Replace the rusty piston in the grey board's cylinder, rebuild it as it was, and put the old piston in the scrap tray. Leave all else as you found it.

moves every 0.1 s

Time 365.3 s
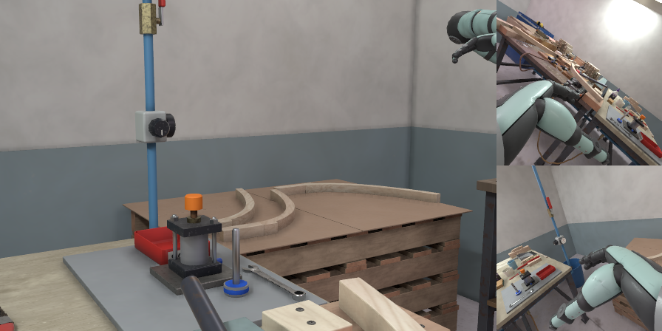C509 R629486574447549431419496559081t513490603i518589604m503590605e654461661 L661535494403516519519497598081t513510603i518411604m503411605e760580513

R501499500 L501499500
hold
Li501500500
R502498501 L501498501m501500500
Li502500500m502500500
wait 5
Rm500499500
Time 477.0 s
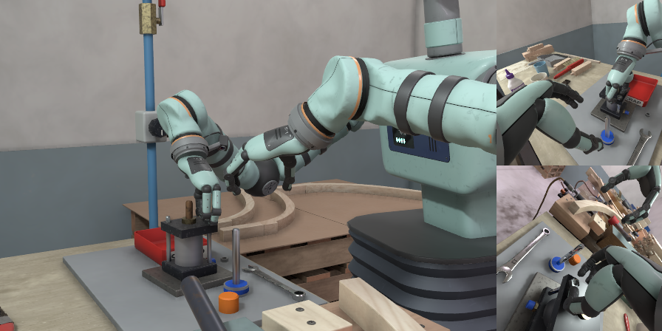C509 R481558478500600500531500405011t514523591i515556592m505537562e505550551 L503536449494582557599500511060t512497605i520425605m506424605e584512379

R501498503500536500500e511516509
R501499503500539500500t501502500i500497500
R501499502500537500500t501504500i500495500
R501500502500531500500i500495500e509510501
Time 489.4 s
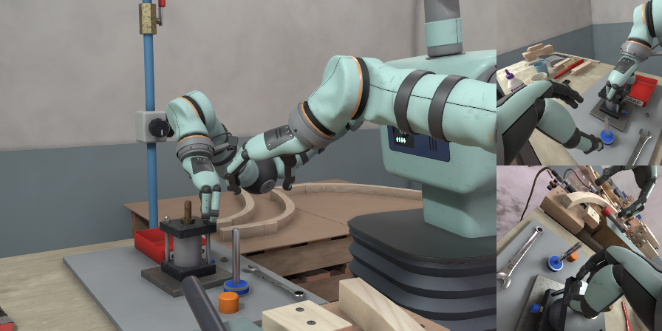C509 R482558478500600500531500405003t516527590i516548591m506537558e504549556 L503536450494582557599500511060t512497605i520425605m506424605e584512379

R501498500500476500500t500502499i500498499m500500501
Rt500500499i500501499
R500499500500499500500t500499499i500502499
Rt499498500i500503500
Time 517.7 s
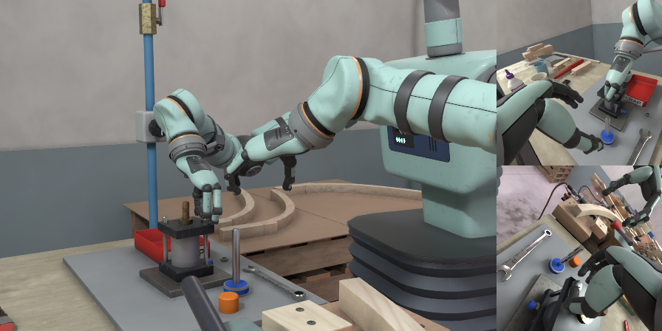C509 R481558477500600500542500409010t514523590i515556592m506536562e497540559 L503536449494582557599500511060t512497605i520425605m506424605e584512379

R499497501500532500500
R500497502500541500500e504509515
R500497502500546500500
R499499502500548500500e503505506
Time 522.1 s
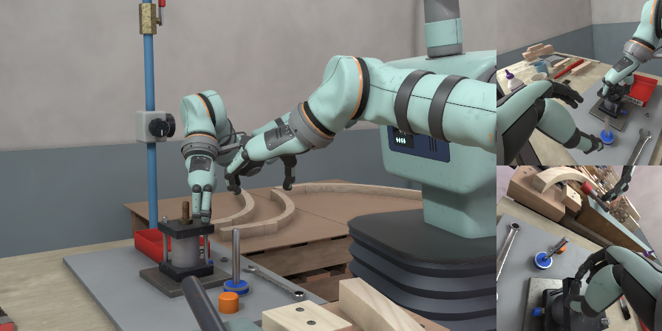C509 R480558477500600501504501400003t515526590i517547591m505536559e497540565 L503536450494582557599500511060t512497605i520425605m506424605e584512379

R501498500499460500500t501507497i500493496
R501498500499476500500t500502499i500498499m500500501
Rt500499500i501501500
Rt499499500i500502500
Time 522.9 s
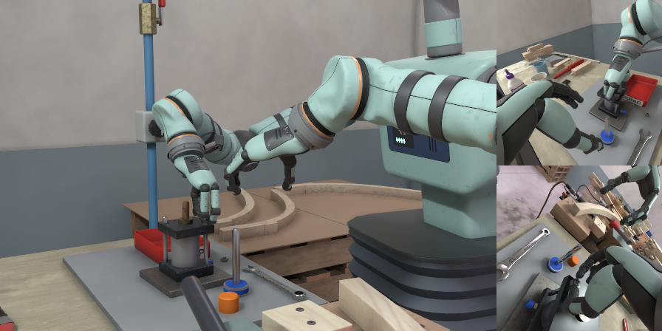C509 R480557477500600500541500409009t514522590i516551591m506536560e496537560 L503536449494582557599500511060t512497605i520425605m506424605e584512379

R501498501500502500500t500499500i499504500m500500501
R501498502501517500500t500502500i499503500m500500502e503507506
R500498502501533500500
R500498503500544500500i499501500m500500502
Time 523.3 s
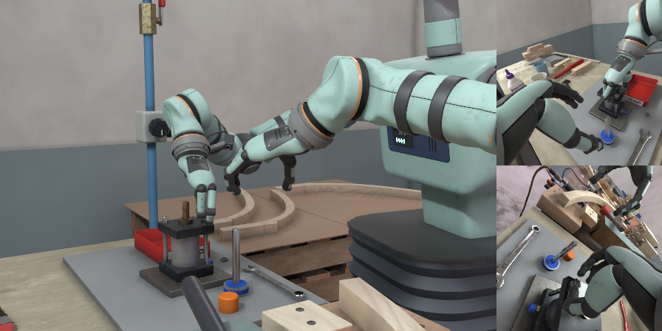C509 R480557477500600501524501403011t514522590i516555591m506536561e496539563 L503536449494582557599500511060t512497605i520425605m506424605e584512379

R500498503500549500500t500502500i499498500e503505513
R500498502500547500500t501505500i500496500
R501500501499540500500i500496500
R501500501499523501500t500504500i500495500
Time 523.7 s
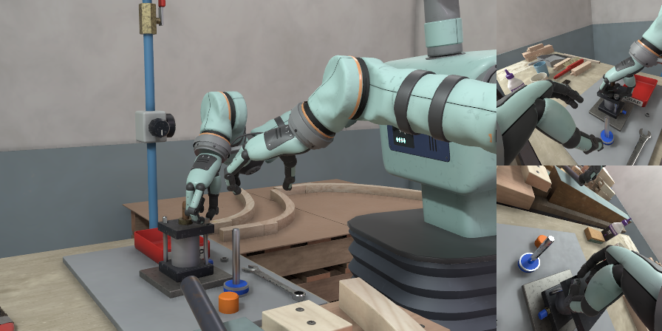C509 R480557477500600501457501410007t515525591i515553591m506536562e497540567 L503536450494582557599500511060t512497605i520425605m506424605e584512379

R501499500500508500500t500498500i501495500
hold
R501499501500497500500i500499500
R501498501500483500500t500503498i500498498m500500499
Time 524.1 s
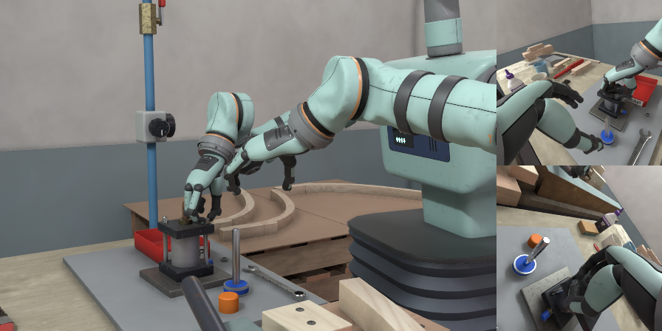C509 R480558477500600500446500416006t515524591i516549592m506536562e497540566 L502536449494582557599500511060t512497605i520425605m506424605e584512379

R501498501500467500500t501507497i501495497m500500497e501502502
R501498501499456500500t501510496i502492495
R501499500499451500500m500500497
R501499500499453500500i501491496m500500497e497493483
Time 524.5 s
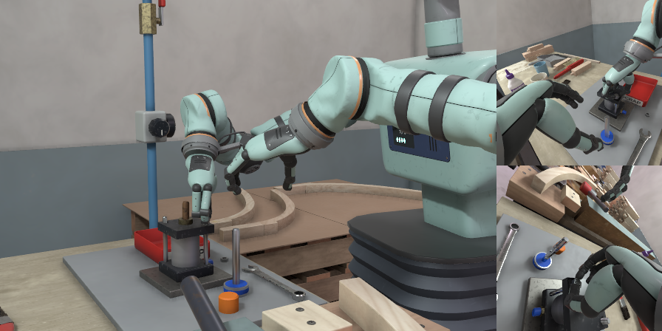C509 R480557477500600500504500400004t515526590i517548591m506536559e496539566 L503536450494582557599500511060t512497605i520425605m506424605e584512379

R501498500500460500500t500507497i500494497m500500498
R501499500500476500500t500502499i500498499m500500501
R500499500t500500499i501501500
Rt500499500i501502500
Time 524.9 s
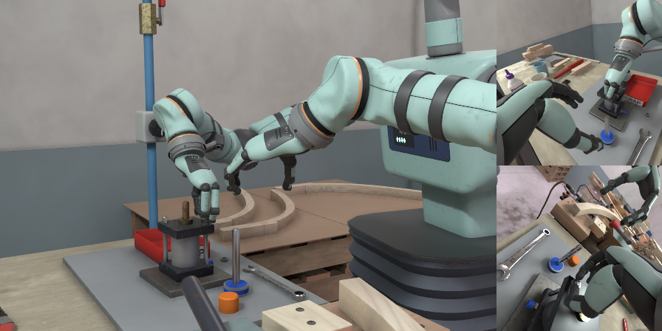C509 R480557477500600500541500409004t515526590i516548591m506536558e495536561 L503536450494582557599500511060t512497605i520425605m506424605e584512379

R501499500500500500500t499497500i500503500
Rt499497500i500503500
Rt499496500i500503500
hold
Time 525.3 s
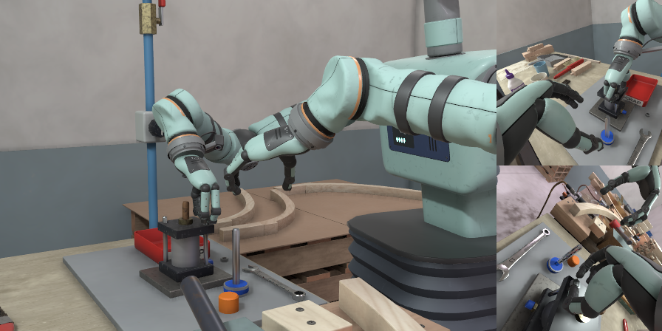C509 R480557477500600500541500409009t515522590i516551591m506536559e495536560 L503536449494582557599500511060t512497605i520425605m506424605e584512379

Rt500499500i499504500m500500501
Rt500502500m500500502
Ri498503500m500500502
Rm500500502
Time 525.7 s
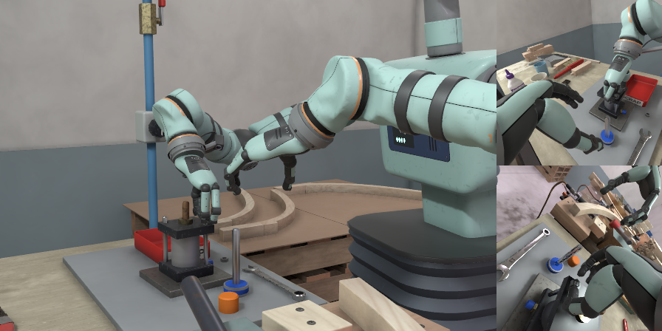C509 R480557477500600500541500409011t515522590i515555591m506536561e495536560 L503536449494582557599500511060t512497605i520425605m506424605e584512379

hold
R500498502500502500500
R500498502500514500500
R500497502500528500500
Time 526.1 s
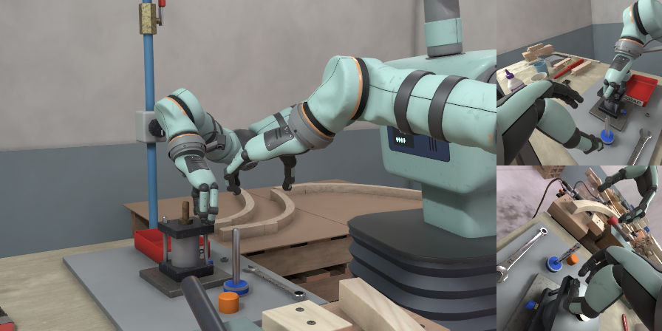C509 R480557477500600500537500407011t515523590i514556591m506536562e496537562 L503536449494582557599500511060t512497605i520425605m506424605e584512379

R500497502500537500500e503507514
R500498502500541500500
R501499502500543500500
R501499502500544500500t500503500i500498500e500502501
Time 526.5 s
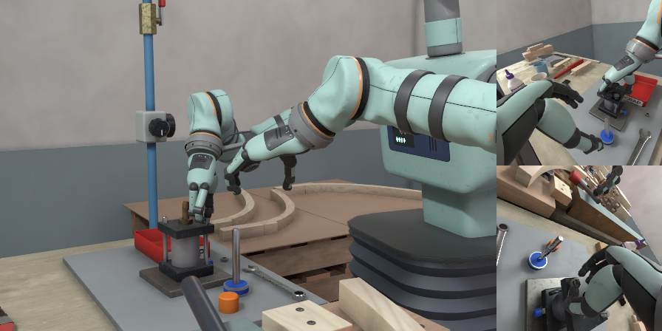C509 R480557477500600500473500404011t515523590i514556591m506536562e496538568 L503536450494582557599500511060t512497605i520425605m506424605e584512379

R500499501500540500500t500505500i500496500
R500500501500533500500
R501499501500519500500i500496500
Rt500498500i500496501
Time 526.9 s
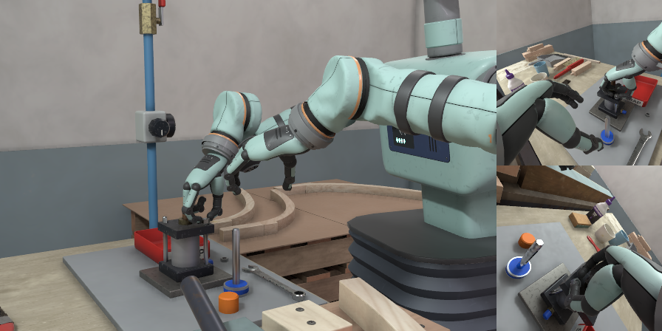C509 R480557478500600500432500426005t514526591i515552591m506536562e496538565 L503536449494582557599500511060t512497605i520425605m506424605e584512379

R501499501500501500500t500497500i500496501
R501499501500498500500i500495500
R501499500500486500500i501495500
R501499500500473500500t501503499i501497498
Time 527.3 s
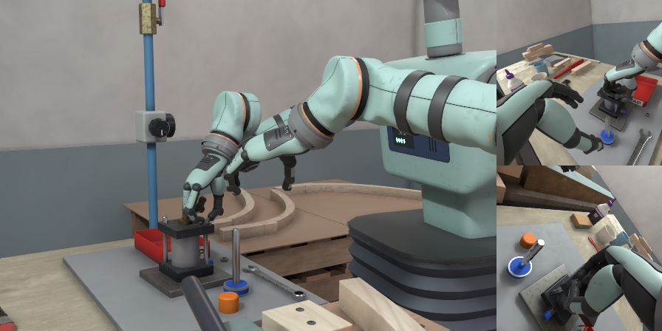C509 R480557477500600501438500421006t514524590i515548592m506536562e496538566 L502536449494582557599500511060t512497605i520425605m506424605e584512379

R501498501499463500500t501507497i501495496m500500498e502503507
R501498502499458499500t501510496i502492494m500500497
R501498501499457500500
R500498500499457500500t500509496i502490495m500500497e498496487
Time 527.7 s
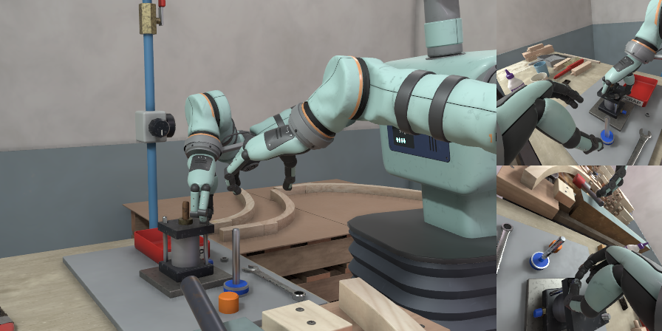C509 R480557477500600500494500400004t515526590i517548592m506536559e496538567 L503536449494582557599500511060t512497605i520425605m506424605e584512379

R501498500500460500500m500500497
R501498500500466500500t500507497i499492496m500500498
R501498500499480500500t501502499i498497498m500500501
R500498501499493500500t501499500i498502500m500500502
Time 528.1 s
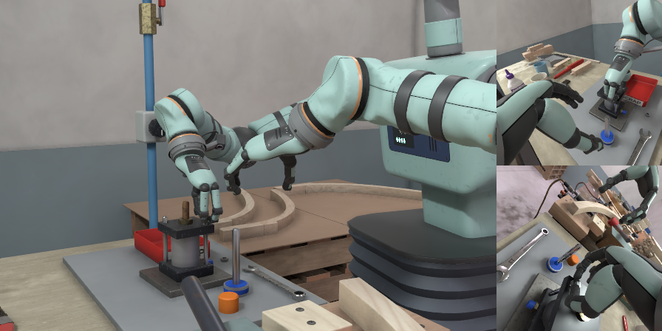C509 R480557477500600500539500408003t514526590i519547592m506536557e495535561 L503536450494582557599500511060t512497605i520425605m506424605e584512379

R500499501t501498500i500502500
Rt500497500i500503500
Rt500497500i500503500
Rt499496500i500504500
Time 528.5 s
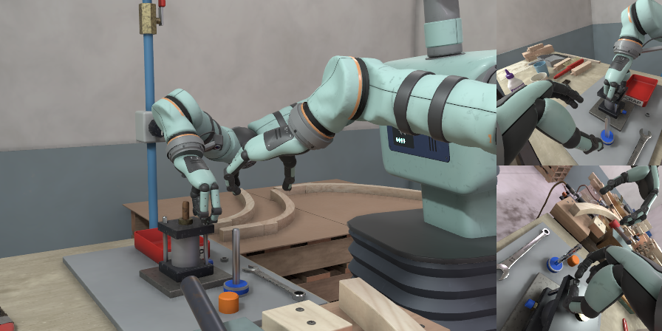C509 R480557477500600500541500409008t515523590i518550592m506536559e495535561 L503536449494582557599500511060t512497605i520425605m506424605e584512379

Rt499499500i498506500m500500502
Rt499501500
Rt500502500m500500503
R501498501500503500500i498501500
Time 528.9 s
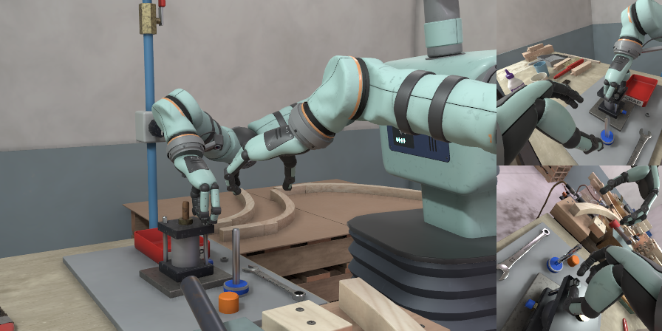C509 R480557477500600500541500409011t514522590i516555592m506536561e495535561 L503536449494582557599500511060t512497605i520425605m506424605e584512379

R501498501501517500500
R500497502501533500500e502506515
R500497503500544500500
R501498502500549500500t500503500i500497500e502504512
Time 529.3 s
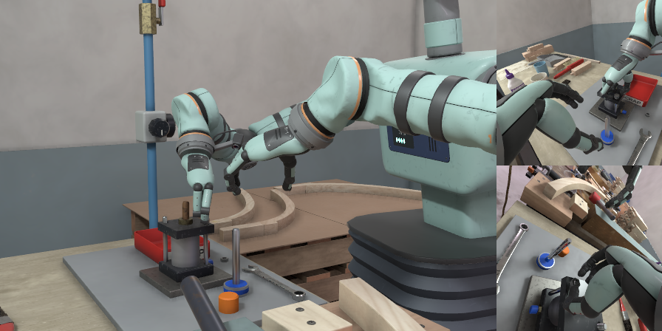C509 R480557477500600501498501400011t514523590i515556592m506536562e495537567 L503536449494582557599500511060t512497605i520425605m506424605e584512379

R501499502500546500500t500505500i500495500
R500500501499539500500
R500499501499524500500i501495500
Rt500497500i501495500
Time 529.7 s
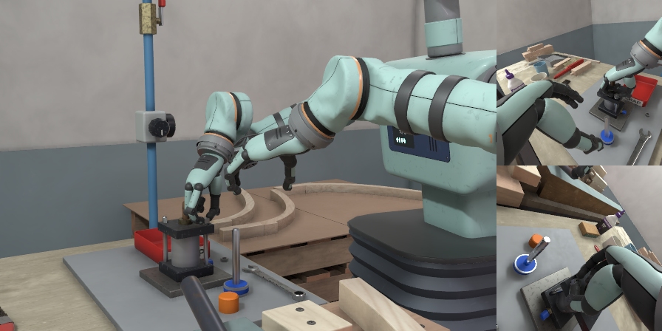C509 R480557477500600500445500416005t514526591i515551592m506536562e495537568 L503536449494582557599500511060t512497605i520425605m506424605e584512379

Rt500497500i501495500
R500499500500497500500t500499500i500499500
R501499500500483500500t500504499i500497498m500500499
R502499501500467500500t501508497i501494496m500500497e501503502
